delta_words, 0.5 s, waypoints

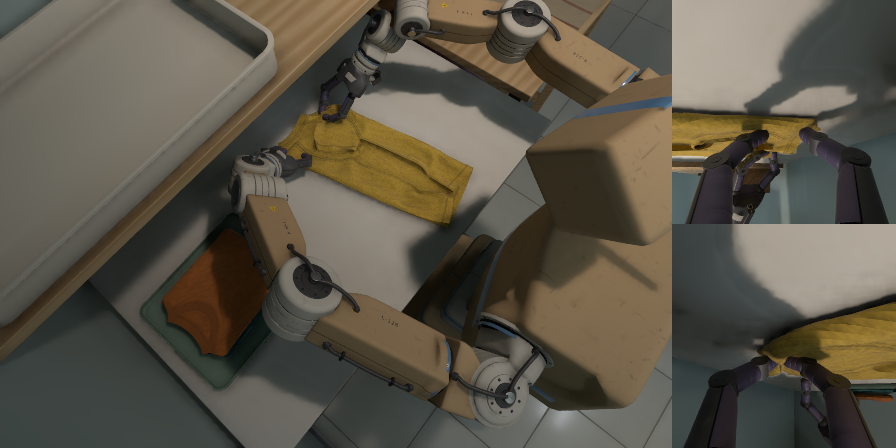R -78 812 592, -61 74 -30, 44 0 -90, 2, tips 0 -12 144, 0 6 142. L -150 804 479, 19 75 64, -96 1 28, 34, tips 0 26 146, 0 -25 147. Base. Camera 826, -6 93 35, 100 6 0

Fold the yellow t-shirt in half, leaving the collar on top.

R right 2 down 3 near 5 tipaway 0 close 2t500527485i500467478 L right 0t500500500i500500500 B500500500
